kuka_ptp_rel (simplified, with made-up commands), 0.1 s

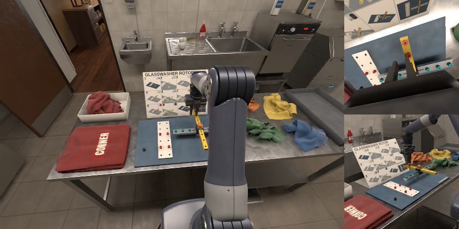R joints 4 45 68 0 67 -4, 596 -36 132, 1 0 -100, 0 -100 0, 22. Torso joints 527. Base. Head -6 45. Camera 23 145 706, 70 -7 -71, -10 -100 0

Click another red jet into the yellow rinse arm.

PTP_REL {A1 -2.51, A2 -1.36, A3 2.07, A4 -0.02, A5 -0.72, A6 2.51}
